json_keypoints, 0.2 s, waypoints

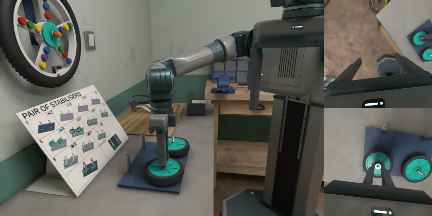R 667 -19 75, 0 0 -100, -70 -72 0, 23. L 563 301 304, 0 0 -100, 26 -97 0, 128. Base. Camera 978 519 442, -48 -83 -29, -86 51 -4
{"right": {"points": [667.3, -19.1, 194.9, 682.2, -3.7, 74.8, 652.2, -34.6, 74.9]}, "left": {"points": [562.4, 300.9, 423.7, 581.6, 229.6, 303.6, 543.5, 372.6, 303.8]}, "base": [0.0, 0.0, 0.000]}

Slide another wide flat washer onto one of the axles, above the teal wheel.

{"right": {"points": [667.6, -19.4, 188.8, 680.8, -5.7, 68.8, 654.2, -33.2, 68.8]}, "left": {"points": [562.3, 300.7, 423.7, 581.6, 229.6, 303.5, 543.5, 372.6, 303.9]}}
